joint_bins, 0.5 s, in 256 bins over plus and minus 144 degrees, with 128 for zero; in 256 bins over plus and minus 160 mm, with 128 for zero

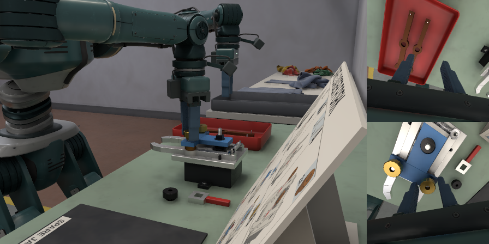R joints 89 21 -93 92 -90 87 -152, 464 -46 106, 0 1 -100, 67 -74 -1, 37. L joints 96 52 -93 103 -86 91 -121, 460 242 152, 0 0 -100, 14 -99 0, 51. Torso joints 424. Base. Camera 727 -672 294, -40 89 -24, 91 40 -2

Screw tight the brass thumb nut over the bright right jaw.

128 128 128 128 128 128 128 46 128 128 128 128 128 128 128 119 128 128 128 128
